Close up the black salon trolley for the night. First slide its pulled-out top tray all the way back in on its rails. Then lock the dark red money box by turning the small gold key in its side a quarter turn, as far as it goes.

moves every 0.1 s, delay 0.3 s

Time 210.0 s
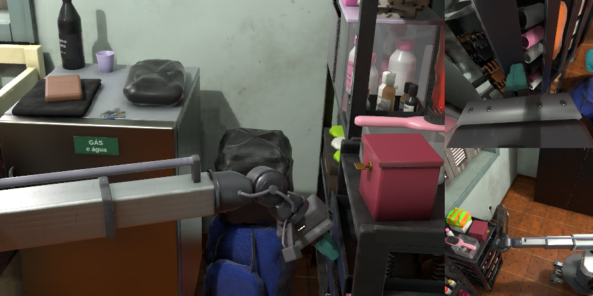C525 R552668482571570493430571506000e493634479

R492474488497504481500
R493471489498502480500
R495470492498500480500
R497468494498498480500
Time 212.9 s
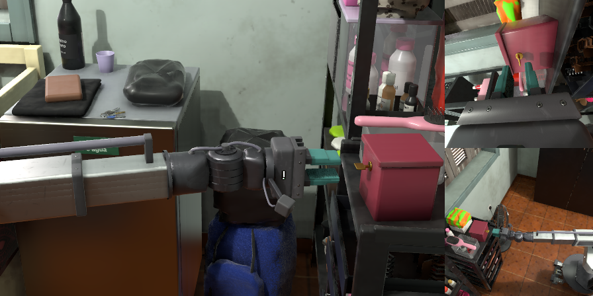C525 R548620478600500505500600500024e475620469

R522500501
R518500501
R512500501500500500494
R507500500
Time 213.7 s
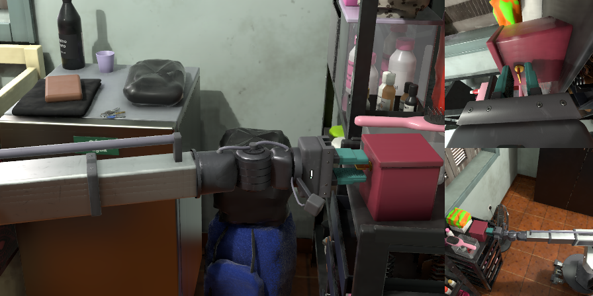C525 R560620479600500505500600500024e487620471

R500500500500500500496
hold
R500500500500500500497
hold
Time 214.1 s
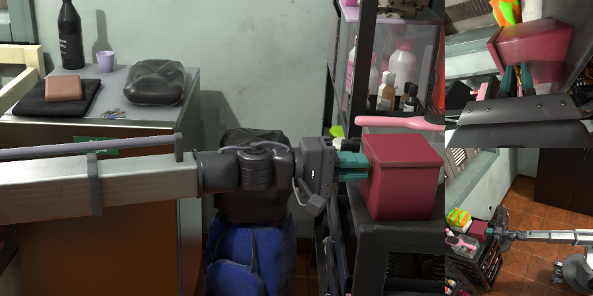C525 R560620479600500505500600500012e487620470

hold
R500500500485500499500
R500500500469500498500
R500500500456500497504
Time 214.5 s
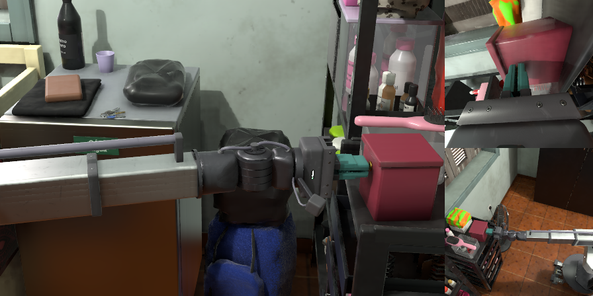C525 R560620479600500505500600500003e487620471

R500500500449500497500
R500500500446500497500
R500500500446500497500
R500499500447500497500
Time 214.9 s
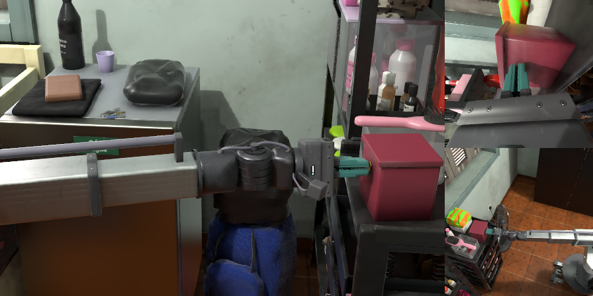C525 R560620479600500505502593463003e487620470

R500500500451500497500
R500500500461500498500
R500500500471500498500
R500500500484500499500
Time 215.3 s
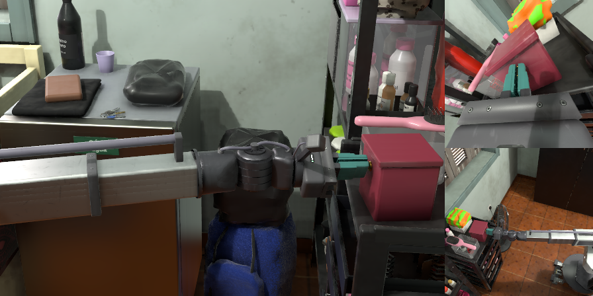C525 R560620479600500505505541409003e487620471

hold
hold
hold
R500500500499500500517
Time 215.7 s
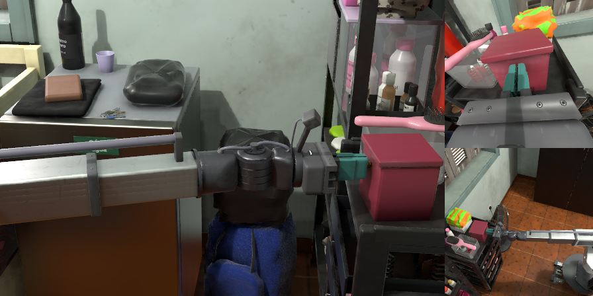C525 R560620479600500505505499400003e487620471

hold
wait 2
R500499500
hold
R496500500500500500510
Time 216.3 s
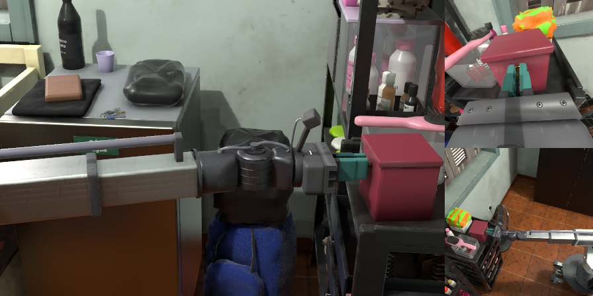C525 R560620479600500505505499400012e487620471

R489500499
R479500499500500500516
R468500498
R460500498500500500521
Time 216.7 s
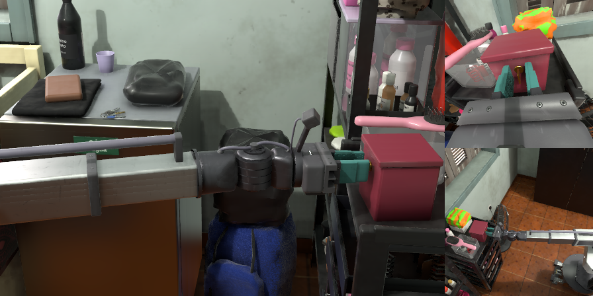C525 R559620479600500505505498400029e486620471

R457499498
R463500498
R473500499
R484500499
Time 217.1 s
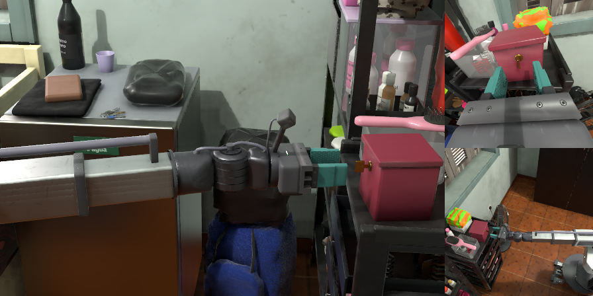C525 R547620478600500505505498400054e474620470

R493500500
hold
hold
hold
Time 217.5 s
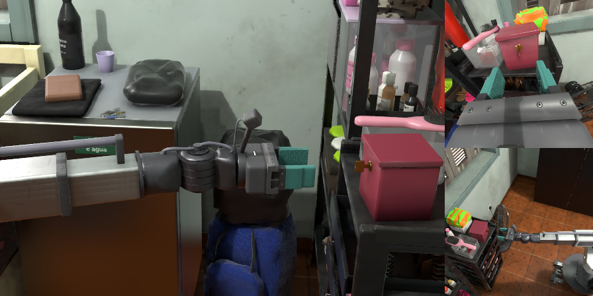C525 R535620477600500505505498400060e462620469

hold
hold
hold
hold
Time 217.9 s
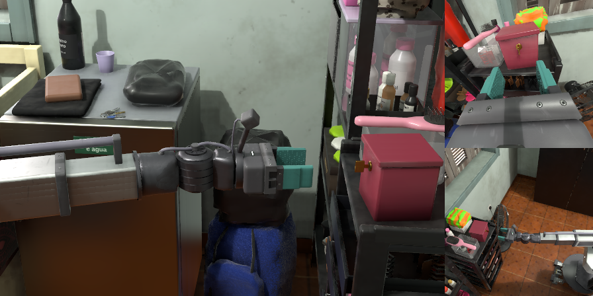C525 R535620477600500505505498400060e462620469

hold
hold
hold
hold
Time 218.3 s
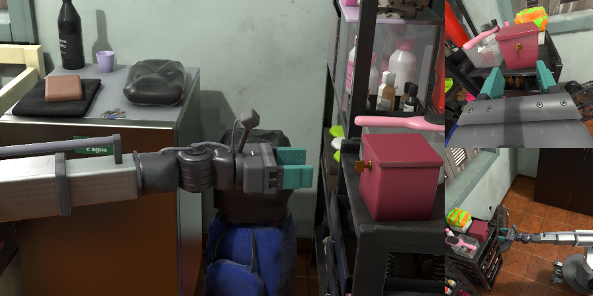C525 R535620477600500505505498400060e462620469

done
